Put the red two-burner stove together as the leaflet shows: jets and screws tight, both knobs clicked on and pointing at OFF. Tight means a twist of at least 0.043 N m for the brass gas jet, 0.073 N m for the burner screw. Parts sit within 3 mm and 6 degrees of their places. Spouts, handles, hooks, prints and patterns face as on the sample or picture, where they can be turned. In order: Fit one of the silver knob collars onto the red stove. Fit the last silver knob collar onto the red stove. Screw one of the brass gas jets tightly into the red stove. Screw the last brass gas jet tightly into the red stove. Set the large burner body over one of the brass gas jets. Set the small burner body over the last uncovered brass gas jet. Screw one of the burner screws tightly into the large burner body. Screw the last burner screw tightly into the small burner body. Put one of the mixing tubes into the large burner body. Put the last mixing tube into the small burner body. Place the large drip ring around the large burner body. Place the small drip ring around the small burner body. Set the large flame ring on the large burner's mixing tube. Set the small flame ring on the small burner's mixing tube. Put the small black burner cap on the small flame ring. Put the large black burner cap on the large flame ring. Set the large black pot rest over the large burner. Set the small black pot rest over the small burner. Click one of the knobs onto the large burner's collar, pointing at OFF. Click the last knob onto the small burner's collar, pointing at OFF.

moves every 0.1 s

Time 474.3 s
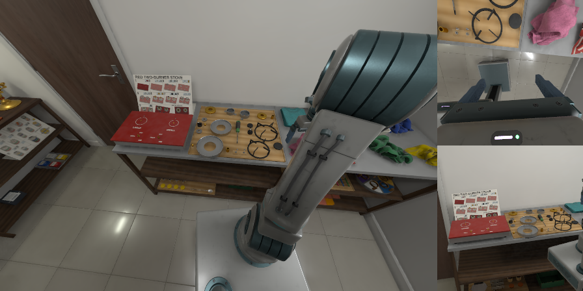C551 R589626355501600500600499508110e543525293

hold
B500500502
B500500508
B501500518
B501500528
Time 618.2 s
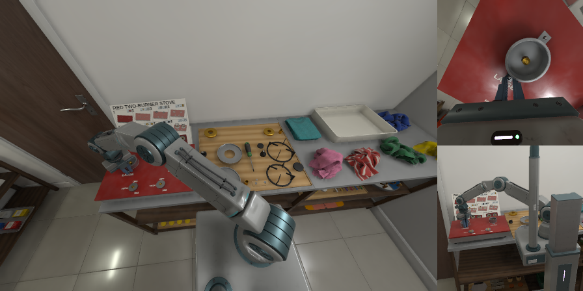C551 R380672343499600499565501576010e456580313

R498500498500542499500
R498500499500553500500
R498500499500555500500
R497500500500555500500
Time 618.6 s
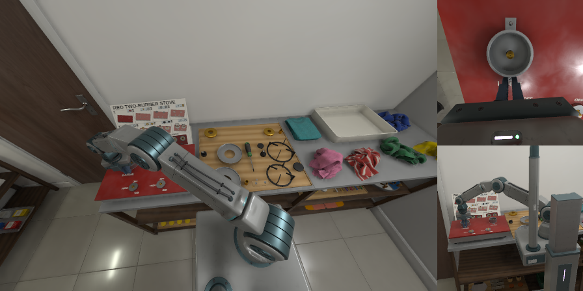C551 R379672343499600500599501511008e454579309

R497500500500555499500
R497500501500555499500
R498500501500552499500
R499500501500533500500
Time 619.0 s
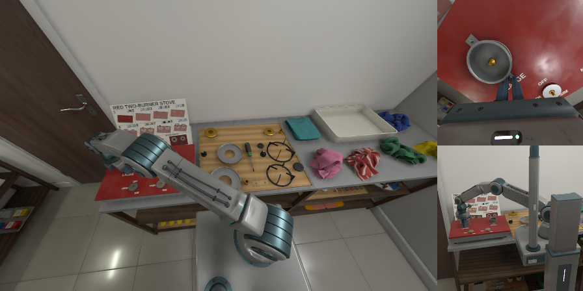C551 R378672343500600500581500441008e451581304

R500500500500510500510
R501500499501481500504
R503500499501459500500
R503499499500447501500
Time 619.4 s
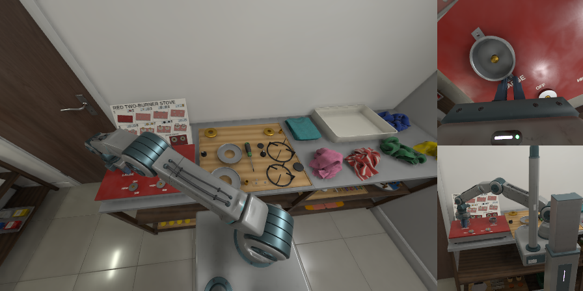C551 R378672343500600501592500462012e451580305

R504499500500445501500
R503500500500445500500
R503500501500445500500
R503500501500445500500
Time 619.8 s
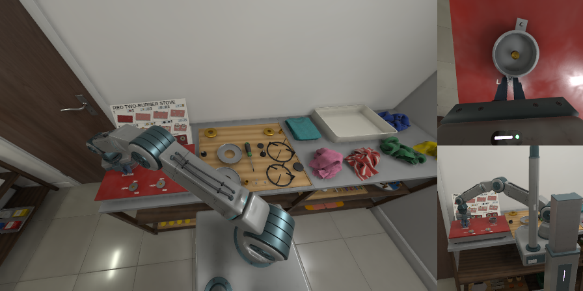C551 R380672343499600500589501546012e454579309

R503499502500448500500
R502499501500466500500
R500500501500490500488
R500500499500520500500e500500500
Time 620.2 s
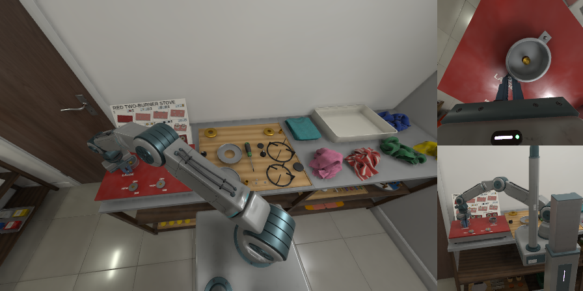C551 R380672343500600500565500576008e456579312

R499500499500542500500
R498500499500553500500
R498500499500555499500
R497500499500555499500
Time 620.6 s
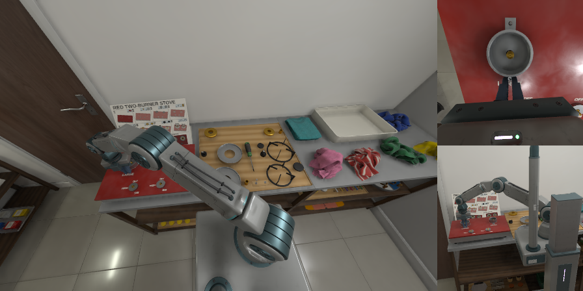C551 R379672343500600500599500511008e454579309

R497500500500555500500
R497500501500555500500
R498500501500551500500
R499500501500533500500
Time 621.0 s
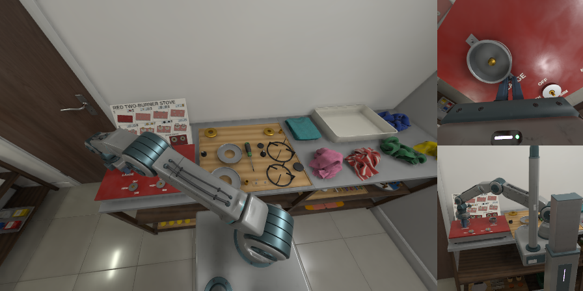C551 R378672343499600500581501442008e451581305

R500500500500514500500
hold
hold
R502500499500478500510
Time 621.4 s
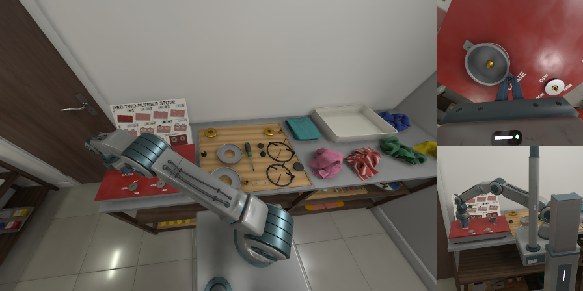C551 R378672343499600500579501439008e451581304

R503500499500456500504
R504500499500445500500
R503500500500445500500
R503500500500445500500
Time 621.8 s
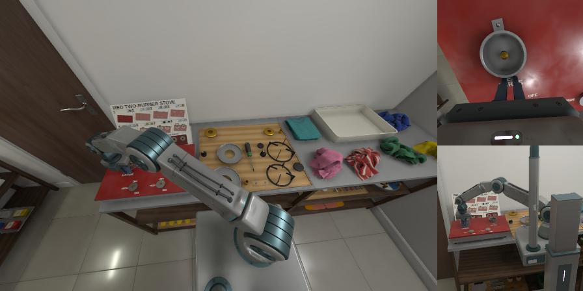C551 R379672343500600500600500510012e453580308

R503500501500445501500
R503500502500445501500
R503500502500449500500
R502500501500467500500
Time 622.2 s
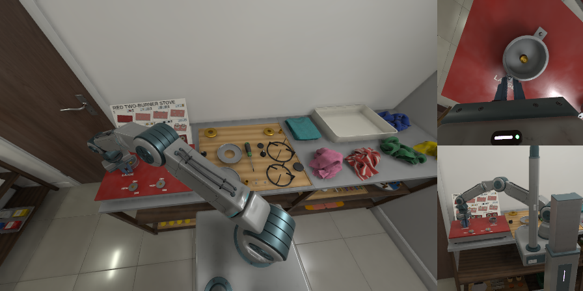C551 R380672343500600500572500569012e456580312

R501500500500490500488
R499500499500519500500
R498500498500542500500
R498500498500553500500
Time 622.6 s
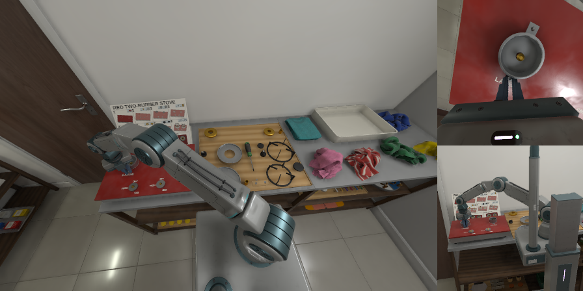C551 R380672343499600500588501548008e455579311

R497500499500555499500
R497500499500555499500
R497500500500555500500
R497500501500555500500
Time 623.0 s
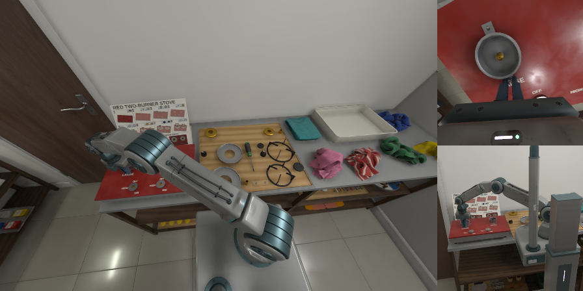C551 R379672343500600500596500473008e452580306

R498500501500552500500
R499500501500533500500
R500500500500510500510
R502500499500481500504
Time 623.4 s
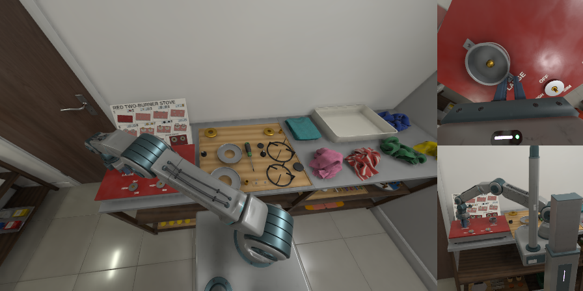C551 R378672343500600500581500441018e451581304

R503500499500459500500
R503500500500447500500
R503500500500445501500
R503500500500445501500
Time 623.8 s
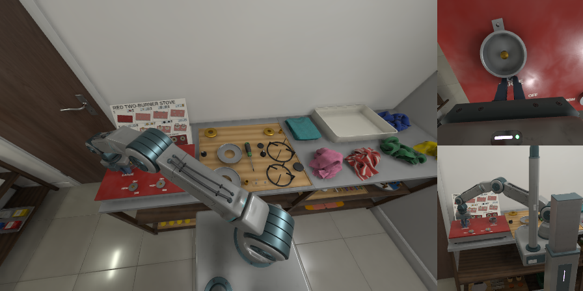C551 R379672343499600500600501509012e453580307

R504500501500445501500
R503500502500445500500
R503500502500448500500
R502500502500466500500
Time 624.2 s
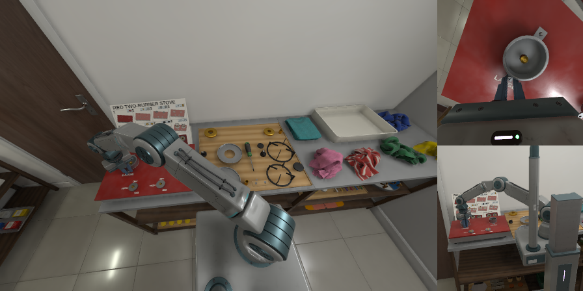C551 R380672343500600499567501574012e456580312

R501500500500490500488
R499500499500520500500
R498500499500542500500
R498500499500553500500
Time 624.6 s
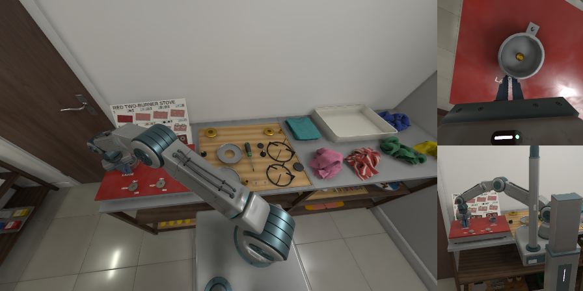C551 R380672343499600499583501556008e455579311

R497500499500555499500
R497500500500555499500
R497500500500555499500
R497500501500555500500
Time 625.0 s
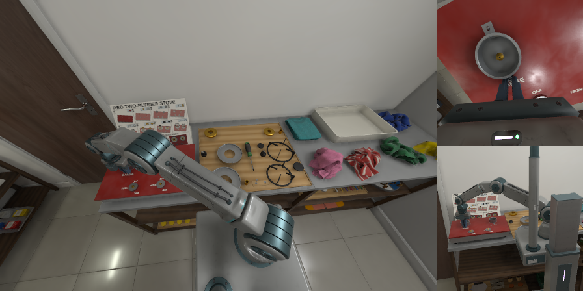C551 R379672343500600500598500482008e452580306

R498500501500551500500
R499500501500533500500
R500500500500514500500
hold
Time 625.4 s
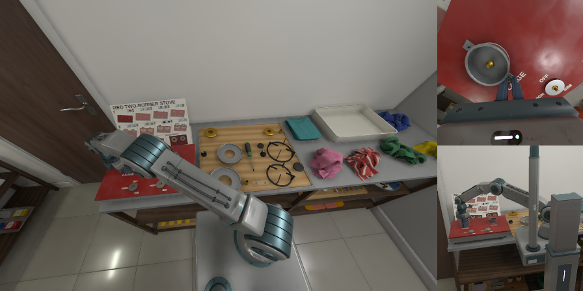C551 R378672343499600500578501437008e450581304

hold
R502500499501478500510
R503500499501456500505
R504500499500445500500
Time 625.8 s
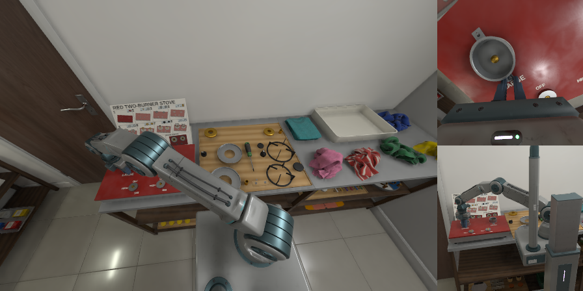C551 R378672343499600501593501462014e451580305

R503500500500445500500
R503500501500445500500
R503500501500445500500
R503500501500445500500
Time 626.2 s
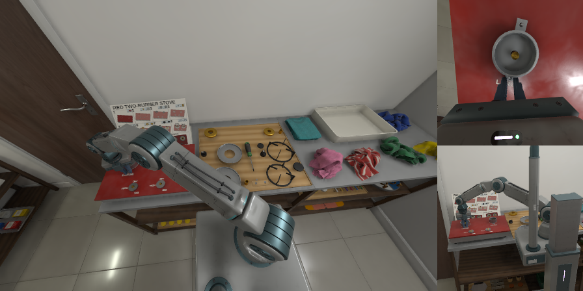C551 R380672343500600500588500547013e454579309

R503500502500449501500
R502500501500467501500
R501500501500490500487
R499500499500519499500
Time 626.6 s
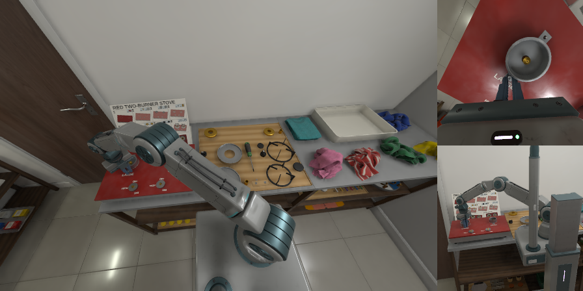C551 R380672343500600500567500575008e456579312

R498500499500542499500e496501495
R497500499500553500500
R497500499500555500500
R497500500500555500500
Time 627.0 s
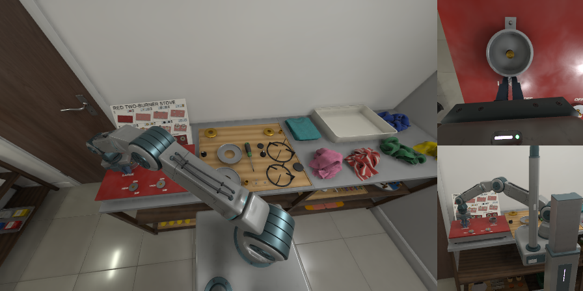C551 R379673343500600500599500511008e454580309

R497500500500555500500
R497500501500555500500
R498500501500552500500
R499500501500534500500
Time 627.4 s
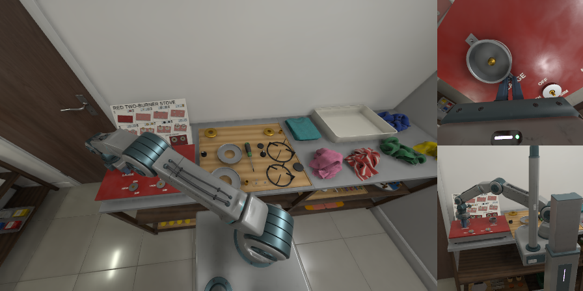C551 R378673343499600500581501441008e451581305

hold
hold
hold
R502500500500476500510
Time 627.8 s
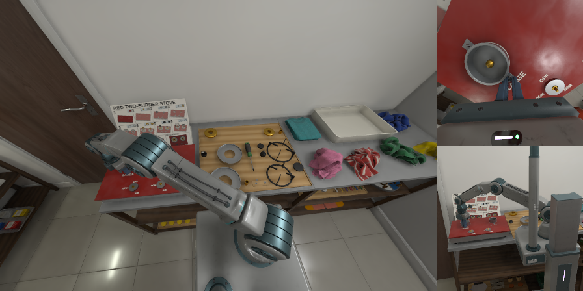C551 R378673343499600500579501439009e451581304

R504500500500451500505
R504500500500439500500
R503500501500438500500
R502500502500438501500
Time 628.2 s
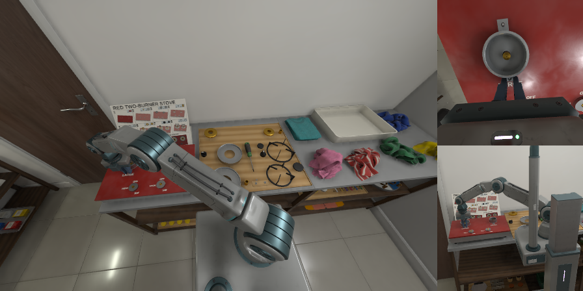C551 R379673343500600500598500519013e453580308

R501499503500442501500
R501499502500462500500
R500500501500485500487
hold
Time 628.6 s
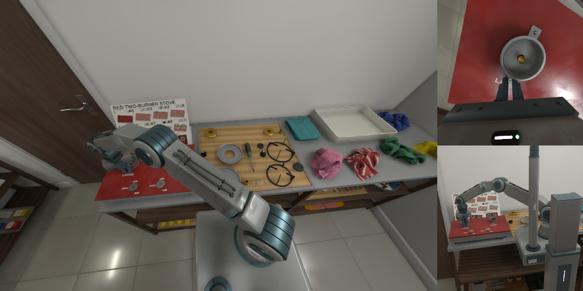C551 R380673344500600500580500560008e455581312

hold
hold
R500500500500503500500
R500500500500520500500
R500500500500538500500
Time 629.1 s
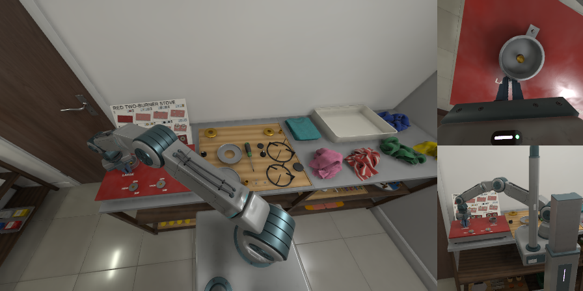C551 R379673344499600500586501551008e455580311

R499500500500548499500
R499500500500547499500
R500500500500531500500
R500500500500513500500
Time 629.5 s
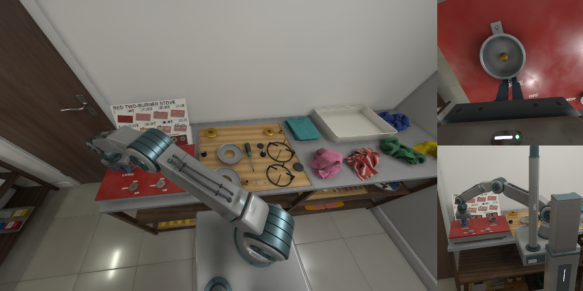C551 R379673344500600500600500497008e453580308

hold
hold
R500501500500519500500
R499501500500535500500
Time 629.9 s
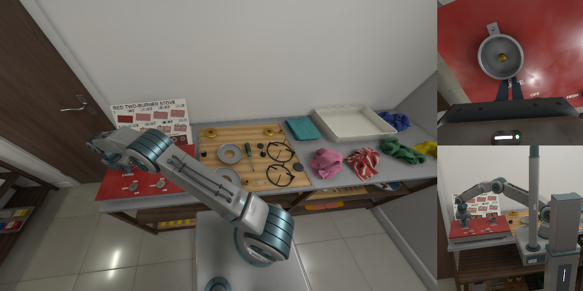C551 R379673344500600500600500490008e452581307

R500501500500529500500
R500501500500512500500
hold
hold
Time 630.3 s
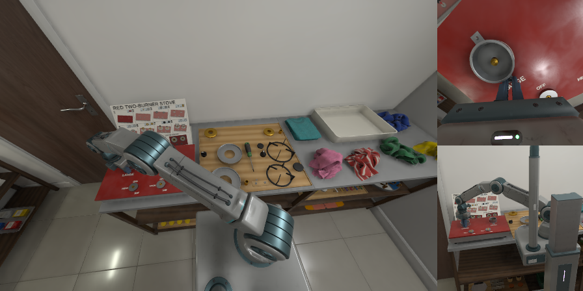C551 R379673344499600500591501458008e452581306

R501501500500480500510
R502501500500460500505
R502500500500450500500
R501500500500450500500
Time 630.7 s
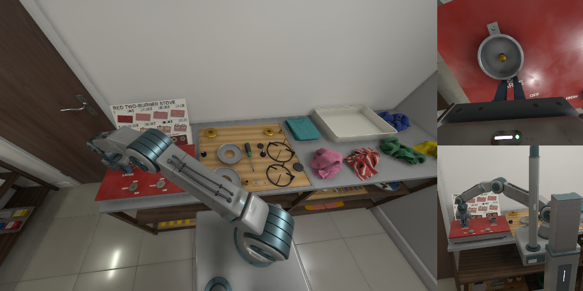C551 R379673344500600500600500501013e453580308

R501499500500450501500
R501499501500453501500
R501499501500469501500
R500500500500487500488
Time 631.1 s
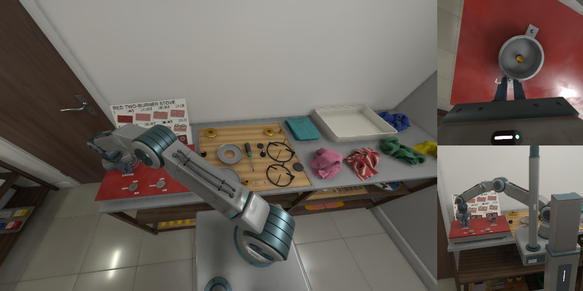C551 R380673344499600499582501558013e455580312

hold
R500500500
hold
R500500500500504500500
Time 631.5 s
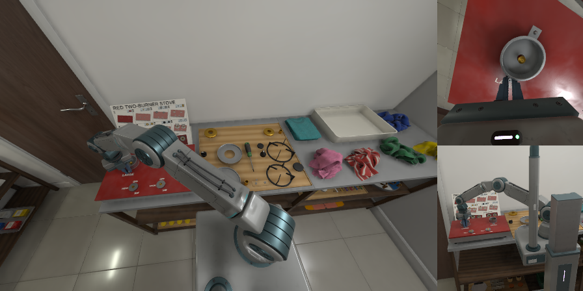C551 R379673344500600499580501560007e455581312

R500500500500520500500
R499500500500538500500
R499500500500549500500
R499500500500548500500
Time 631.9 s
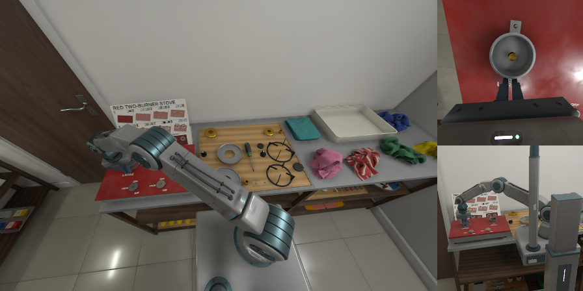C551 R379673344499600500598501519007e453580309

R500500500500531500500
R500500500
hold
hold
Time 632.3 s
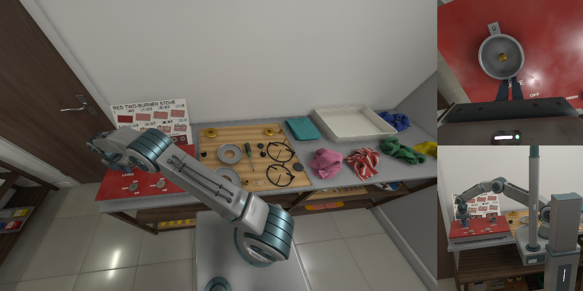C551 R379673344499600500600501492007e453580308

R500500500500519499500
R499500500500536499500
R500500500500530499500
hold
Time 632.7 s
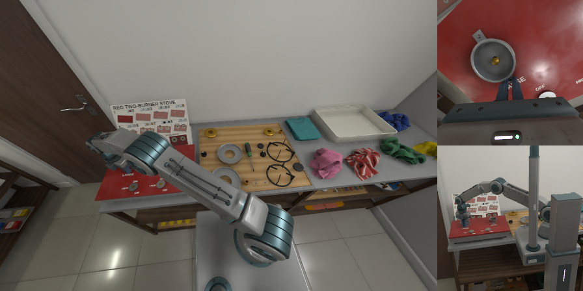C551 R379673344500600500593500463007e451581306

hold
hold
R501500500500481500510
R502500500500461501505
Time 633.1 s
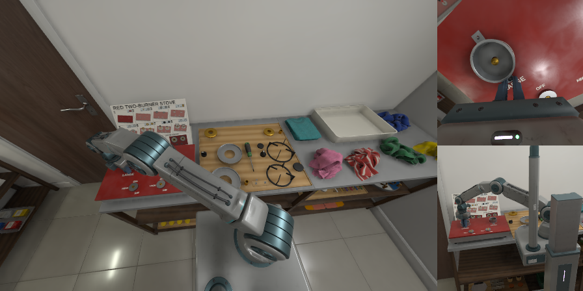C551 R379673344500600500594500467017e452581306

R502500500500450501500
R501499500500450501500
R501500500500450500500
R501500501500453500500
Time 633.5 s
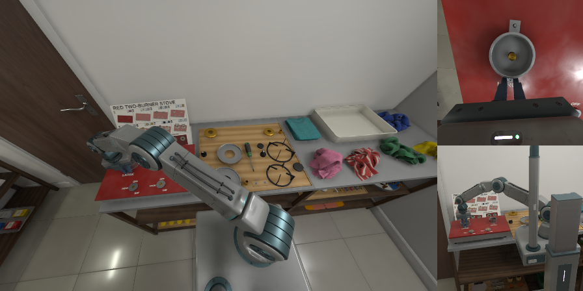C551 R379673344499600500596501527012e454580310

R501500500500469500500
R500499500500488500488
hold
R500500500
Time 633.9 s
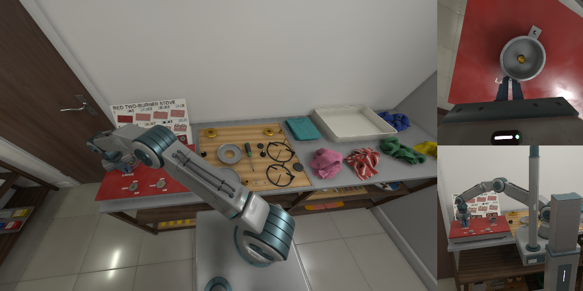C551 R380673344500600500580500559008e455581311

hold
R500500500500503500500
R500500500500520500500
R499500500500538500500
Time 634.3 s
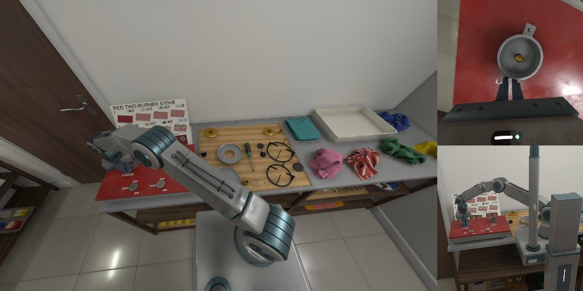C551 R379673344500600499586500551007e454581311

R499500499500549500500
R499500500500548500500
R500500500500531500500
R500500500500513500500
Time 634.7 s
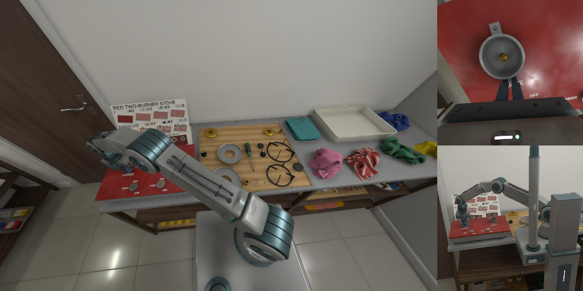C551 R379673344499600500600501493008e453580308

hold
hold
R500500500500500500510
R500500500500500500505
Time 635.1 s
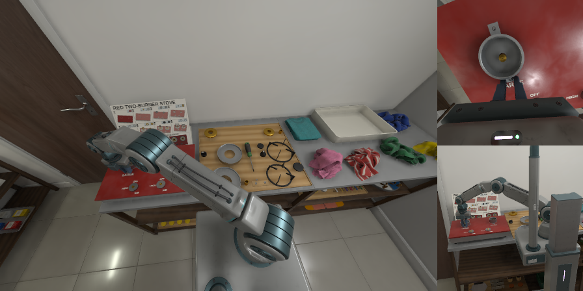C551 R379673344499600500600501492018e452580307

hold
hold
R501500500
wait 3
R500483500
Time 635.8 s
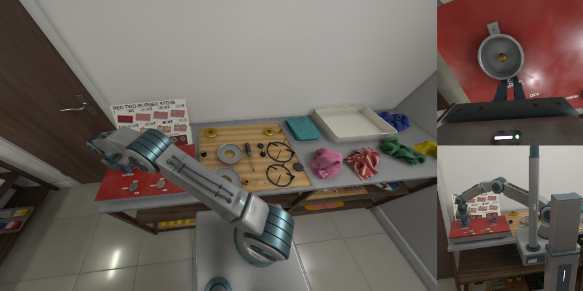C551 R379673344499600500600501492013e453580307

R503468500500500500510
R518463500500501500500
R538473500500503500500
R555487501500504500500
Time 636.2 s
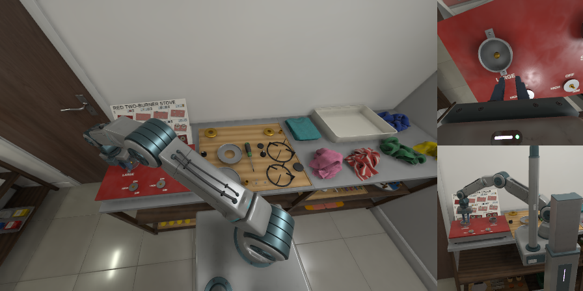C551 R386661344499600500599501490023e459568306

R566500500500505500500e538454500
R571507500500505499500
R572508500500505499500
R572507499500506499500
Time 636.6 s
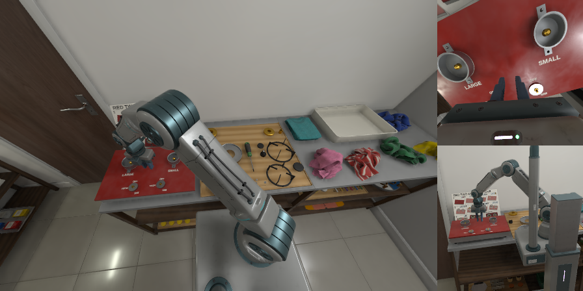C551 R414662344499600500599501483023e474550305

R572508499500506499500
R572508500500505499500
R572508500499505499500
R571507500499506499500
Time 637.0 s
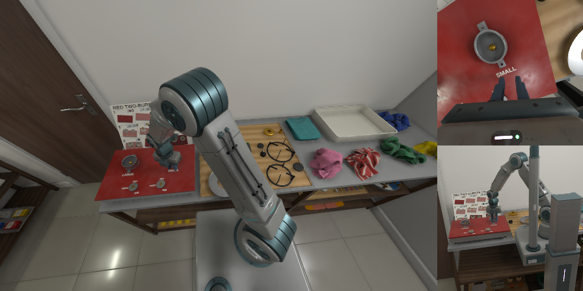C551 R439664343499600501597501477023e488540305

R571507500500506499500
R571507500500505500500
R571508500500505500500
R571508500500505499500
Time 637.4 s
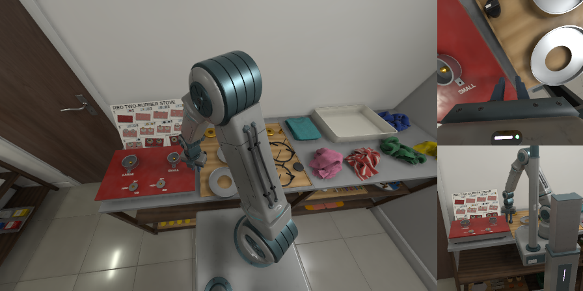C551 R472668343499600500595501468023e501534305

R571508499500506499500
R570507499500506499500
R571507500500506500500
R570507499500505500500
